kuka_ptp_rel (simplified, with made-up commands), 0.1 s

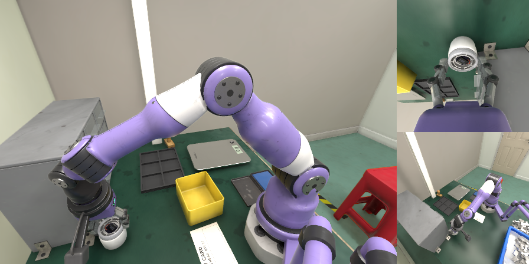R joints -39 38 86 23 53 70, 338 187 55, 15 -17 -97, 76 65 0, 53. Camera 43 320 434, 41 -78 -48, -88 -47 0

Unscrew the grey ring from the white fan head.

PTP_REL {A1 0.32, A2 -1.17, A3 1.95, A4 -1.37, A5 -2.02, A6 -4.93}
GRIP(40.6)
